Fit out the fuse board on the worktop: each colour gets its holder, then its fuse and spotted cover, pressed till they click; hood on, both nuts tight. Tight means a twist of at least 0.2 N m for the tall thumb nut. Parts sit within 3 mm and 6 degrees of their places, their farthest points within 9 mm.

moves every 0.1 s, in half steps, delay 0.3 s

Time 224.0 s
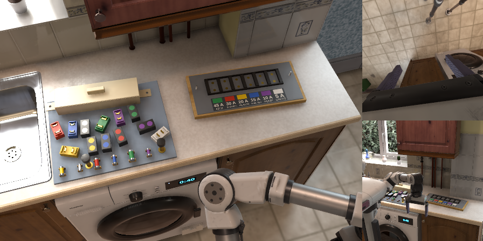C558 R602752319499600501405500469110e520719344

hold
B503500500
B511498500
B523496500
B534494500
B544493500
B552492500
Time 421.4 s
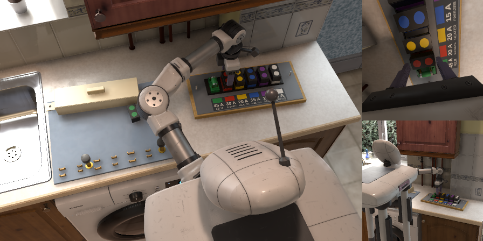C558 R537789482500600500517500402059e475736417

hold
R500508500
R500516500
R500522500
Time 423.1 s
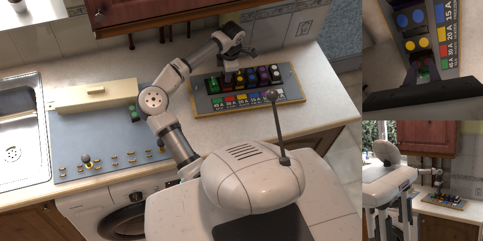C558 R535789481500600500515500401026e473736416

R394500463500546500500
R395500461500550500500
R395500461500552500500
R394500463499554502500
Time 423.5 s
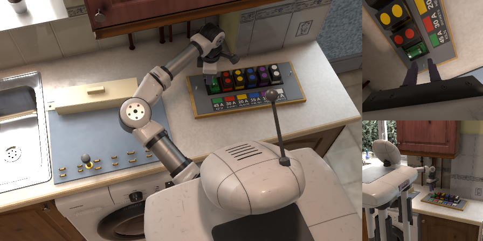C558 R516785474500600500491500400031e460736404

R394500463499554502500
R394500463500554500500
R394500463502552501500
R394502463501550503500
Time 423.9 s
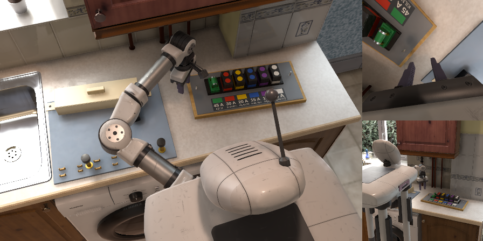C558 R490785465500600500449500414041e445741385

R397502462499548502500e480488432
R398500464500544500500e485482436
R404502466500538500500
R434526476499528502500
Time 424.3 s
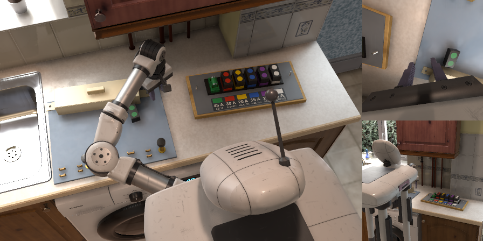C558 R467785456500600500420500439041e439743370

R466548489499520502500
R489548496500512500500
R498534499
R500518500
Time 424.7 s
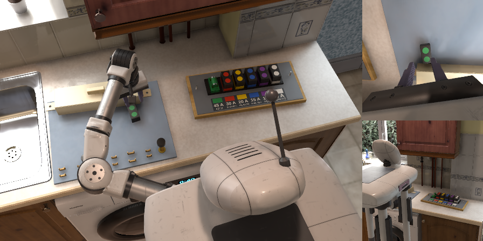C558 R450789450500600500408500461041e436746362

hold
hold
hold
R499512502
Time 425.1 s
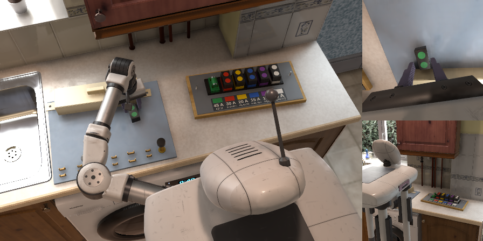C558 R449795449500600500406500465041e436749361

R499524502
R499532502
R500532500501500503500
R500524500
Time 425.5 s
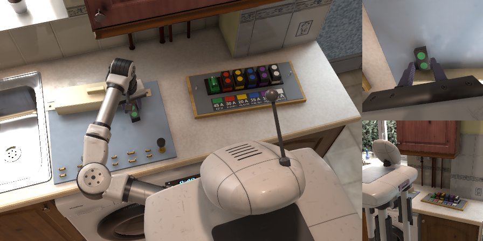C558 R449797450500600500407500464041e436749361

R498514499
R500508500
hold
R500500500
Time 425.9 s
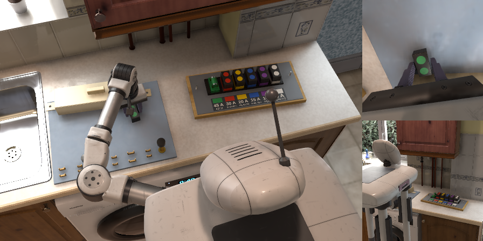C558 R449802450499600500407499465041e435752361

R500498500500500500486
hold
R500500500
hold
hold
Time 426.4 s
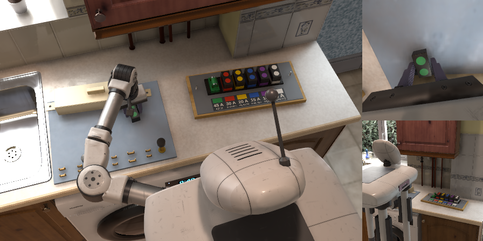C558 R449803450499600500407499464041e435753361

hold
R500500500500500500494
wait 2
R500484500
R500462500
R506436502
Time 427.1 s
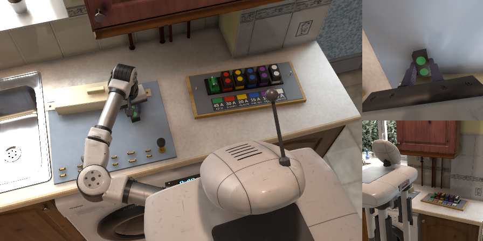C558 R449803450499600500407499464032e435753361

R517420506498502499500
R544424519498504499500
R573440528500506500500
R590464534500508500500
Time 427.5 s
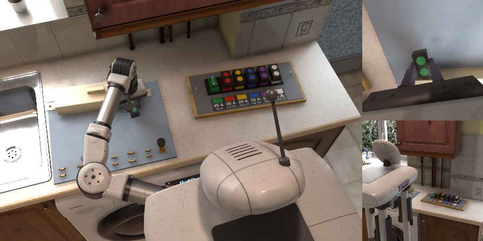C558 R451790450499600500406499465032e436746362

R599484539500508500500
R604498541500508500500
R604502541501508498500
R603500538501508498500
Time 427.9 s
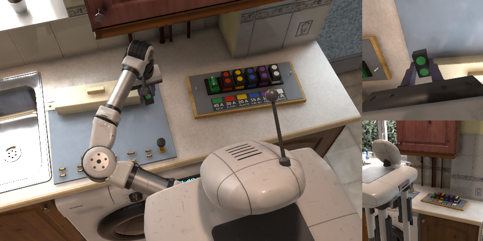C558 R466782456499600500405499469032e439741370

R603500538500508500500
R604500541500508500500
R604500541500508500500
R601500540500508500500
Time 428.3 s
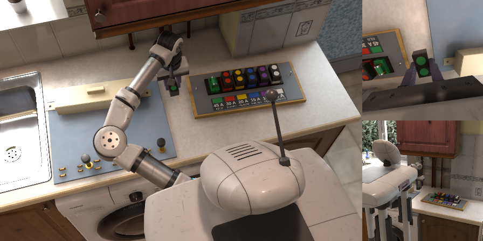C558 R492782467499600500403499476032e448739390

R595502538501506498500
R584506532501504498500
R567512526
R543518516502502501500
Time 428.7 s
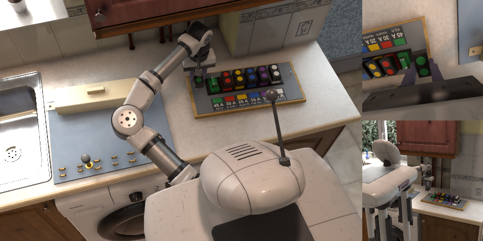C558 R514782476499600500402499481032e460738405

R523520508
R509512503
hold
hold
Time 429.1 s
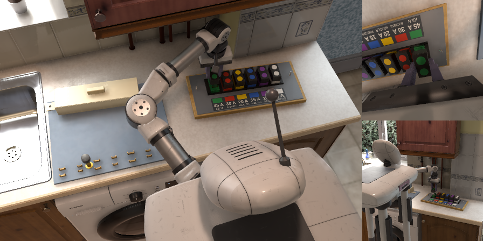C558 R524785480499600500402499482032e467739412

hold
R500510500
R500520500
R500528500
R498530499
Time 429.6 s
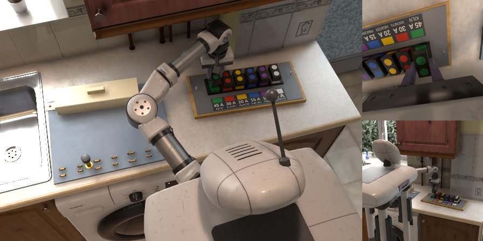C558 R525786480499600501402499482032e467739412

R500526500
R500520500
hold
hold
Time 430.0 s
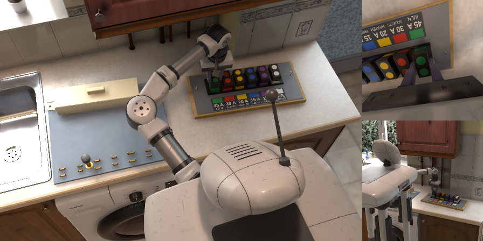C558 R524791480499600501402499483032e466742412

R500502500498500499510
R500502500498500499504
R500498500500500500500
R500484500
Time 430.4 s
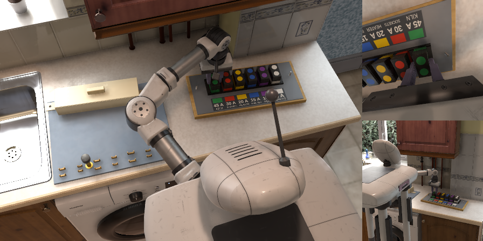C558 R524794480499600501402500482032e466743412

R500468500
R500472500
hold
hold
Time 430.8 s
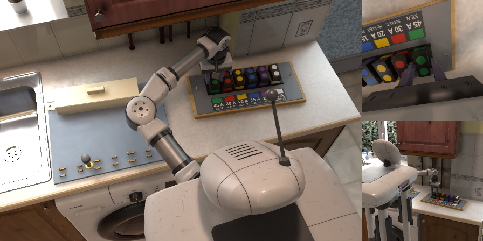C558 R524792480500600500402500482036e466743412

R500500500500500500465
hold
hold
hold
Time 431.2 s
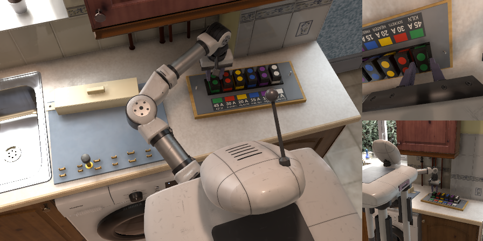C558 R524789480500600500402500482029e466741412

R500502500
R500508500
R500516500
R500522500
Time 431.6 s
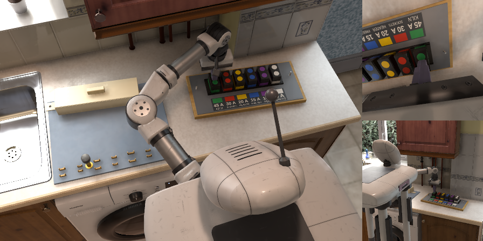C558 R524789480500600500402500482000e466741412

R500528500
R500536500
R500542500
R500542500
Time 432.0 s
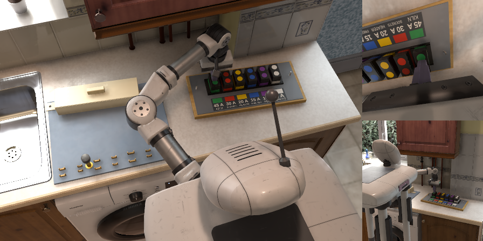C558 R524790480500600501402500482000e466742412

hold
hold
R500528500
R497510501
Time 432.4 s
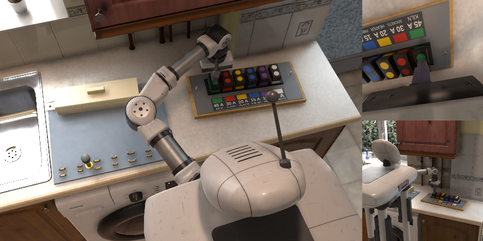C558 R525790480500600502402500482000e466742412

R490480499498494499500
R475450498498488499500
R447440495500480500500
R418456492500470500525
R403480489500464500500
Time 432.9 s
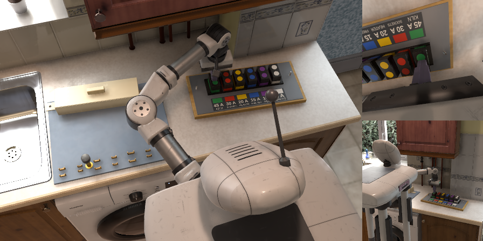C558 R524789480500600500402500481000e466741412

R398494489500462500500
R396498489500458500500
R396500489500454500500
R396502489498452499500
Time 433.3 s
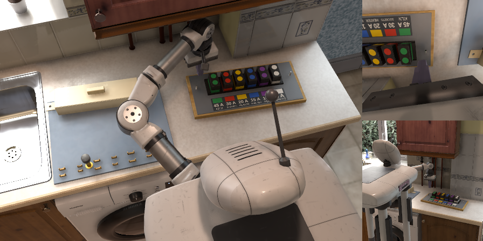C558 R508779478500600500408500461000e459737404

R398502489498452499500
R398500489499450502500
R396500489499450502500
R396500489500450500500
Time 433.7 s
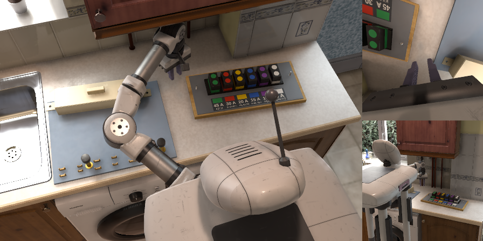C558 R485779475500600500426500433025e451736393

R398502489500452500500
R398502489500452500500
R396502489500454500500
R396500489500458500500
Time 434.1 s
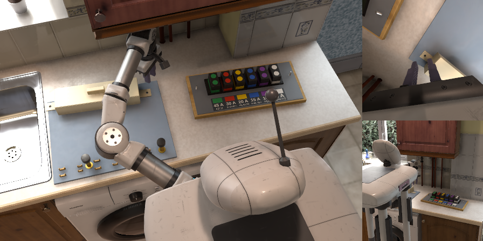C558 R463779472500600500457500410025e447736385

R399500487499460502500
R401502488499464502500
R406504490500470500500
R420508493500478500500
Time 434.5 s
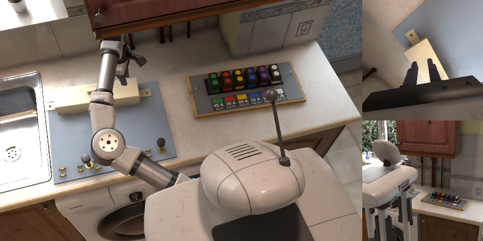C558 R438779469501600500493500400025e445737381

R437512494499484502500
R460516495
R480516497
R492510499
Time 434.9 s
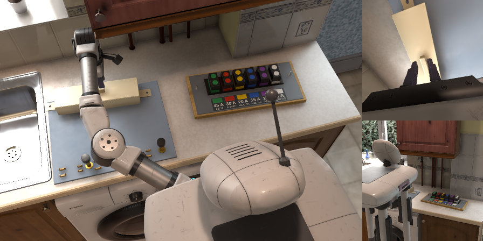C558 R420780467501600500513500401025e445738382

R497504501500498500500
hold
hold
R503512499
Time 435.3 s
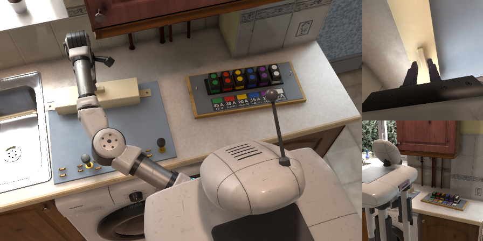C558 R414783466500600500516500401025e445740383

R503526497502500501500
R503534499
R500534500
R500526500
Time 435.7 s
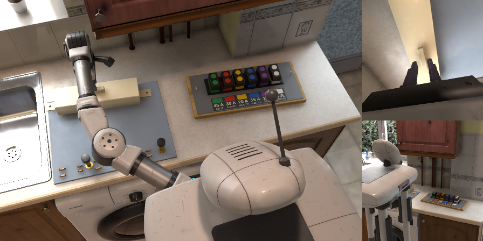C558 R415785466500600500517500401025e444741382

R500518500
hold
hold
R500500500499500502475
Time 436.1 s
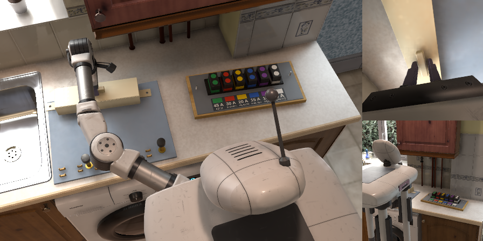C558 R415791466500600500517500401025e443744381

hold
hold
hold
hold
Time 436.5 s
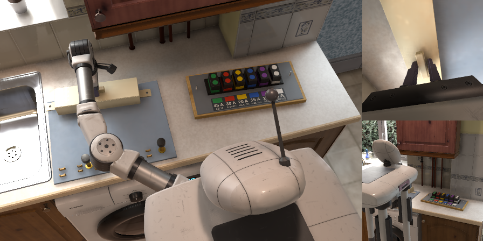C558 R415792466500600500517500401025e443744381

hold
hold
hold
R500482500
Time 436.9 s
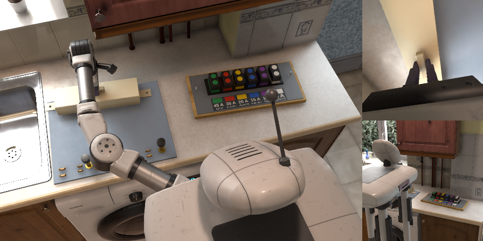C558 R415792466499600500517500401017e443744381

R502464501
R510438501
R524422504
R551424506
R577440509
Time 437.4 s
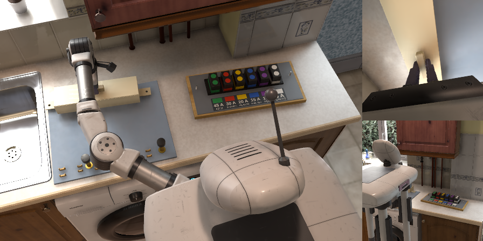C558 R415787466499600500517500401017e444741382

R597464511e508470494
R606484512e507478498
R608496513e508486503
R609500515e509490509
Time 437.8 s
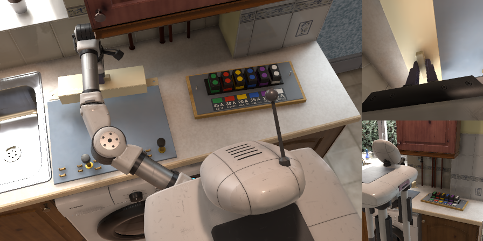C558 R425773468499600500517500402017e446734382

R609500515e511490516
R609498513e514490521
R608498513e517490525
R608498513e522490530
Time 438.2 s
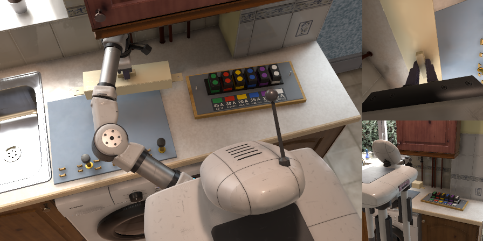C558 R449772471499600500517501402017e448731382

R608498513499500497500e525490533
R608498513
R607498514
R607498514
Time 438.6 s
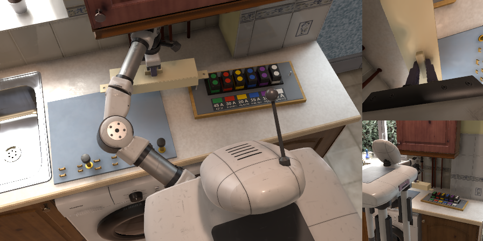C558 R475772474499600500517501402017e453728390

R608498513
R608498513
R607498514e546506551
R607498514e547520556
